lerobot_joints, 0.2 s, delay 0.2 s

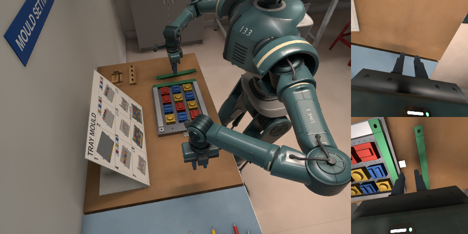R joints 42 62 -57 128 -113 94 56, 334 -245 79, 0 1 -100, 5 -100 -1, 26. L joints 68 83 -79 127 -99 83 -45, 329 340 118, 0 0 -100, -100 -1 0, 26. Torso joints 431. Base. Camera 426 718 832, -5 -65 -76, -99 15 -6
{"right_j1.pos": 41.9, "right_j2.pos": 61.9, "right_j3.pos": -56.9, "right_j4.pos": 128.5, "right_j5.pos": -112.8, "right_j6.pos": 93.9, "right_j7.pos": 56.2, "right_grip.pos": 23, "left_j1.pos": 67.7, "left_j2.pos": 83.1, "left_j3.pos": -79.1, "left_j4.pos": 127.3, "left_j5.pos": -99.0, "left_j6.pos": 82.9, "left_j7.pos": -44.8, "left_grip.pos": 23, "t1.pos": 430.6, "forward.pos": 0.0, "left.pos": 0.0, "turn_left.pos": 0.0}

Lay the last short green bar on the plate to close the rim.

{"right_j1.pos": 37.6, "right_j2.pos": 73.2, "right_j3.pos": -55.2, "right_j4.pos": 127.8, "right_j5.pos": -110.3, "right_j6.pos": 85.8, "right_j7.pos": 46.1, "right_grip.pos": 23, "left_j1.pos": 67.7, "left_j2.pos": 83.0, "left_j3.pos": -79.1, "left_j4.pos": 127.3, "left_j5.pos": -99.0, "left_j6.pos": 82.9, "left_j7.pos": -44.8, "left_grip.pos": 23, "t1.pos": 430.6, "forward.pos": -0.1, "left.pos": 0.0, "turn_left.pos": 0.0}
